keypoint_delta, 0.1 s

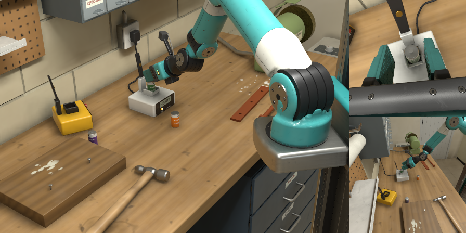R -84 720 1532, -60 50 62, 72 0 70, 46. Camera 853, -1 50 87, 100 2 0

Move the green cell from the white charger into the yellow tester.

R492514512
